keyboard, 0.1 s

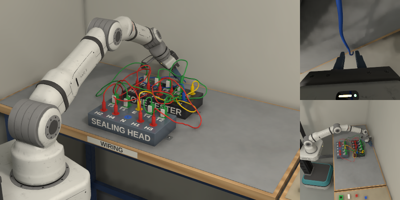R 133 773 1836, 53 82 23, -40 0 92, 30. Base. Camera 805, 1 43 90, 100 -2 0

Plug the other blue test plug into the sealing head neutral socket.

-
